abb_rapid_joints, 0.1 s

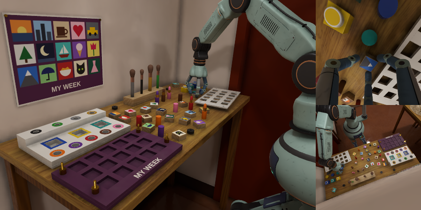R joints 41 42 80 9 49 142, 424 -389 25, 1 -1 -100, -99 15 -2, 48, tips 0 -32 147, 28 16 146, -28 16 146. Torso joints 192. Base. Camera 116 808 370, 38 -86 -33, -91 -42 4
MoveAbsJ [40.9,41.8,80.2,9.3,49.4,142.3], vmax, fine, tool0;
g_MoveTo 47.7;
Set_thumb [0.0,-32.0,146.5];
Set_index [27.6,15.8,146.3];
Set_middle [-27.6,15.8,146.3];
Set_torso [192.3];
Set_base [0.0,0.0,0.0];

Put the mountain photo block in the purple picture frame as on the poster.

MoveAbsJ [40.8,41.9,80.3,9.4,49.0,142.3], vmax, fine, tool0;
g_MoveTo 48.9;
Set_thumb [0.0,-32.6,146.7];
Set_index [28.6,15.8,146.3];
Set_middle [-28.6,15.9,146.3];
